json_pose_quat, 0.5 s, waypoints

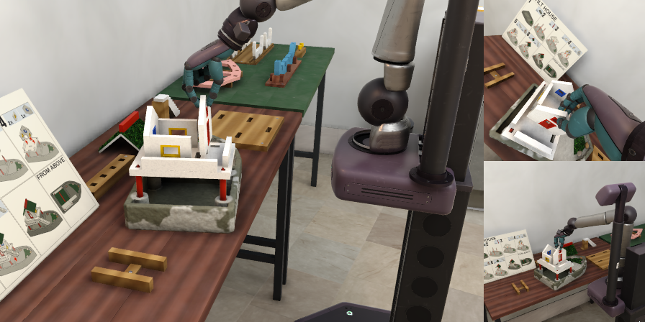R 435 198 268, 0 0 -100, 97 24 0, 7, tips 15 36 123, 23 58 125, 6 58 125, -10 43 56, -22 42 51. Camera 50 1208 635, 25 -87 -43, -96 -29 1
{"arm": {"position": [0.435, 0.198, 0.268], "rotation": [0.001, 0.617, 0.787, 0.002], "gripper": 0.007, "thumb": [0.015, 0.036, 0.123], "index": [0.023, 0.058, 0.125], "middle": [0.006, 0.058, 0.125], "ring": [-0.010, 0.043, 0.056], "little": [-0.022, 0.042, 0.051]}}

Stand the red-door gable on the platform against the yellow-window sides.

{"arm": {"position": [0.442, 0.199, 0.266], "rotation": [0.009, 0.612, 0.791, 0.007], "gripper": 0.000, "thumb": [0.015, 0.049, 0.119], "index": [0.023, 0.052, 0.123], "middle": [0.005, 0.050, 0.122], "little": [-0.021, 0.042, 0.051]}}
